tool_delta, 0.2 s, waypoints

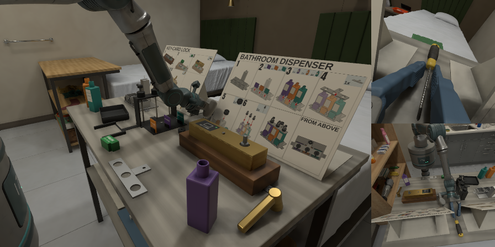R 120 326 878, 72 45 52, 60 -4 -80, 18. Camera 357, -1 40 92, 100 2 0

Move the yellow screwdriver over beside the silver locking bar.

R498499500500500500500
